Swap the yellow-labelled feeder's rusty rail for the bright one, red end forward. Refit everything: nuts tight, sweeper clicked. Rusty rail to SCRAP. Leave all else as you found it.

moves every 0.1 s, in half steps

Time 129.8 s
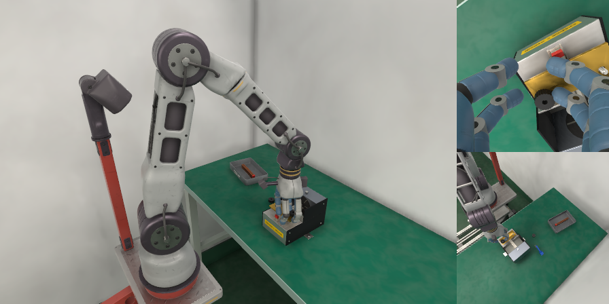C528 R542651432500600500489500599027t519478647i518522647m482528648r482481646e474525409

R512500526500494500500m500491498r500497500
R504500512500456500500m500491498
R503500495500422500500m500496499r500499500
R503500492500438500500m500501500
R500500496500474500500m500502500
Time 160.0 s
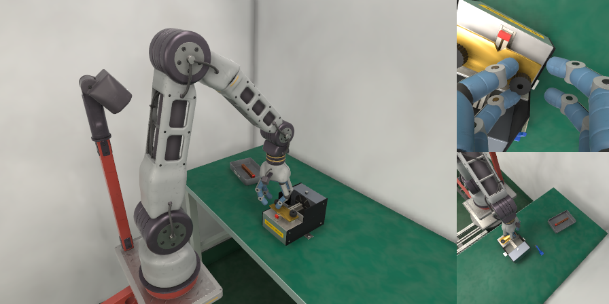C528 R534651451501600500412501547027t519479647i518522647m482520646r482476648e472525414

R479502466m500502501r500503499
R476502466r500508498
R511502464m500502500r500511497
R551500464r500512497
R550502489r500505499
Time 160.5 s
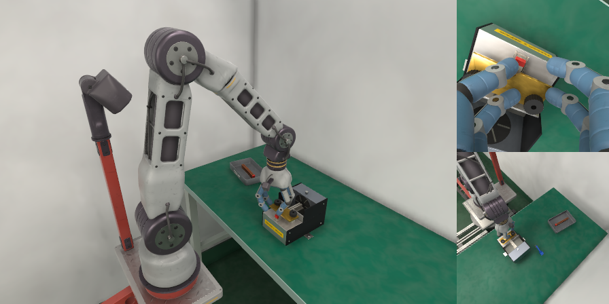C528 R536651442500600500412500547027t519479647i518522647m482522647r482480646e472525411

R522500518r500500501
R498500529m500493499r500498501
R486500522500494500500m500490499
R492498509500460500500m500490498
R505500503500422500500r500499500
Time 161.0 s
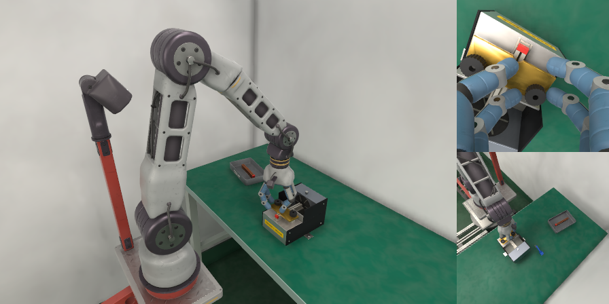C528 R536651446500600500407500537027t519479647i518522647m482521647r482479647e474526413

R514500500500400500500m500499500
R514500500500402500500m500501500
R510500499500436500500
R503500499500474500500m500501500
R500500500
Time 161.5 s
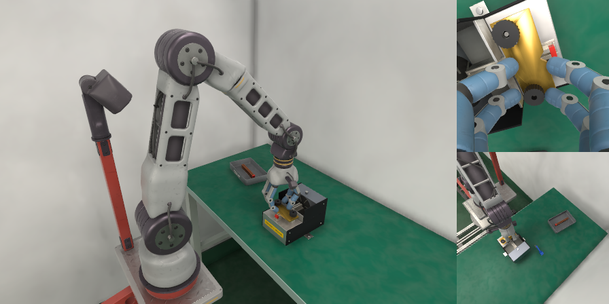C528 R539651446500600499403499474027t519479647i518522647m482521646r482479647e475526414

hold
Rt500502500i500498500m500494500r500507500
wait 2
Rm500492500r500504500
Rm500489499r500507499
Rm500486498r500509498
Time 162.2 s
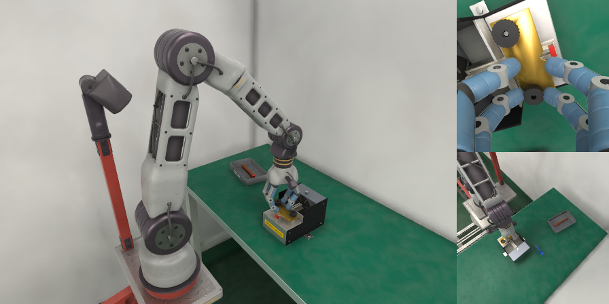C528 R539651446500600499403499474024t519480647i518520647m482517648r482483648e475526414

Rm500484495r500511496
Rm500482493r500513495
Rm500482492r500515493
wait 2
R496500500501542498500
R488500500501582498500
R485500502500604500500
R485500505500606500500
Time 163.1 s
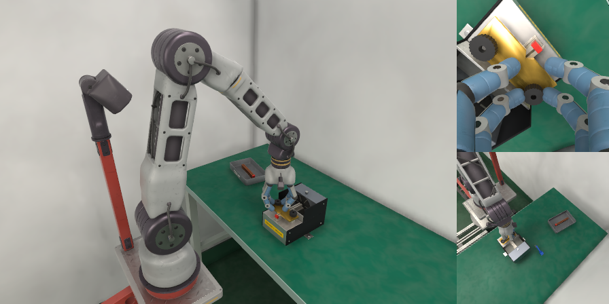C528 R537651446500600500402500519024t519480647i518520647m482517648r482483647e474526413

R487500506500606500500
R487500509500606500500
R490500512500606500500
R493500512500600500500
R497500508500564500500
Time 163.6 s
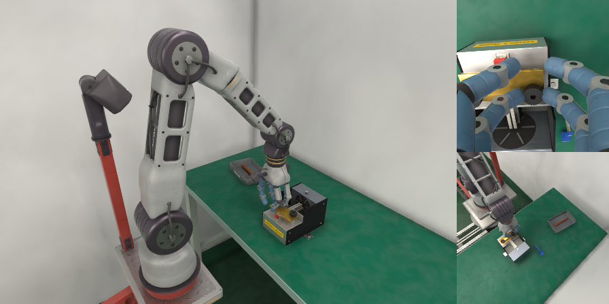C528 R534651448500600500455500589024t519480647i518520647m482517648r482483647e472525413

R500500504500526500500
R500500500500506500500
hold
R500500500500504500500
R501500503500524500500
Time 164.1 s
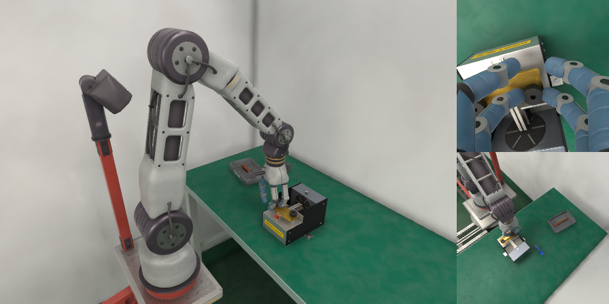C528 R534651449500600500467500594024t519480647i518520647m482516648r482483647e472525413

R500500504500542500500
R500500504500534500500
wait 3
Rm500499500r500501500
Rm500499500r500501500
Rt500499500i500501500m500501500r500499500
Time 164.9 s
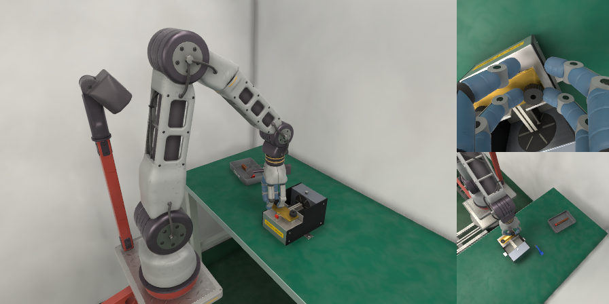C528 R533651450500600500486500599024t519480647i518520647m482518648r482482647e472525413

R501500498500492500500
R503500492500452500500t500498500i500502500r500499500
R506500487500410500500t500498500i500502500m500500499r500499500
R510500485501386498500t500496500i500504500m500503500r500496500
R513500487501380498500t500498500i500502500m500503499r500497499
